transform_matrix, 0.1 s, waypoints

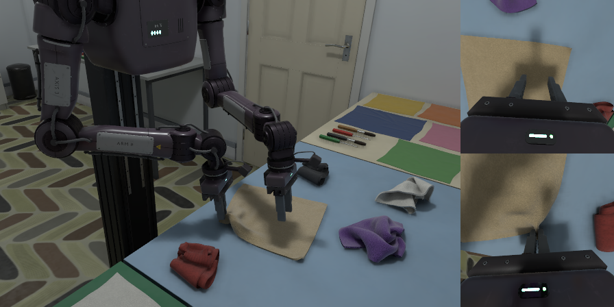R 327 -14 814, 14 4 -99, 30 -95 0, 4. L 482 57 850, 20 -5 -98, 20 -98 9, 44. Base. Camera 853 -688 1425, -53 72 -45, 80 60 2
right matrix: 0.943 0.304 0.139 0.327 0.301 -0.953 0.040 -0.014 0.144 0.004 -0.990 0.814; gripper: 0.004
left matrix: 0.959 0.200 0.202 0.482 0.213 -0.976 -0.048 0.057 0.187 0.089 -0.978 0.850; gripper: 0.044
base: 0.000 0.000 0.000

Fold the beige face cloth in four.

right matrix: 0.939 0.309 0.148 0.328 0.305 -0.951 0.048 -0.013 0.155 0.000 -0.988 0.814; gripper: 0.000
left matrix: 0.942 0.261 0.209 0.523 0.268 -0.963 -0.006 0.026 0.200 0.062 -0.978 0.851
